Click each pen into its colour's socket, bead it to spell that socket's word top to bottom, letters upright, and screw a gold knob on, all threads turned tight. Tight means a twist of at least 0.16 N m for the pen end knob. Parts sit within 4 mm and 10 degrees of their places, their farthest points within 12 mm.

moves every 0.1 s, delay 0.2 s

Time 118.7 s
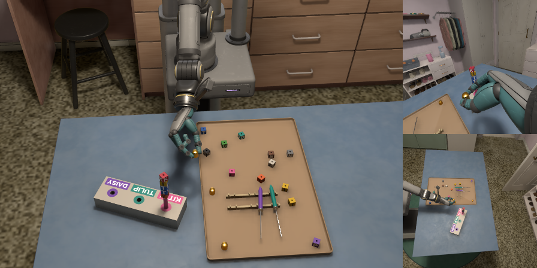C546 R494709441548558434419500441003t513528604i514551605m506537554e493637550

R472480468499524500500
R473484470500523500500
R477492475501520499500
R483503482501516499500t501508497i501492497
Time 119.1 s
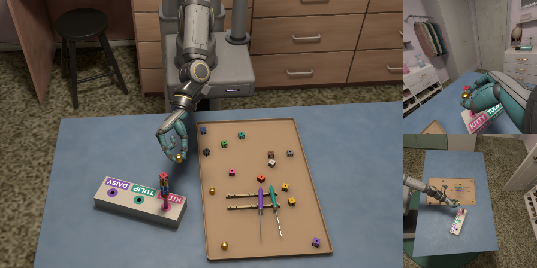C546 R485701430529557423407499464004t513528604i514551605m506538552e498639545

R489509489t501505499i500495499
R494509494500506500500t501504499i500497499m500499502
hold
Rm500499503
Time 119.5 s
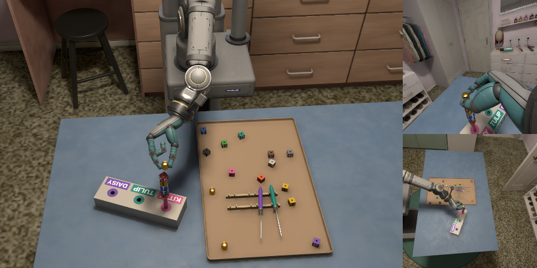C546 R479700423515558420402500482004t513528604i513551605m506538552e500643538

Rt500504499i500496499
hold
hold
R499503500499500500500
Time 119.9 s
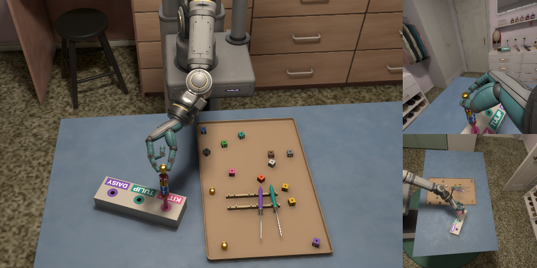C546 R478701423513557419401500485004t514528604i513552605m506537555e500644536

R499504500498500500500
R499505500497500500500
R499506500496500500500
R499506500
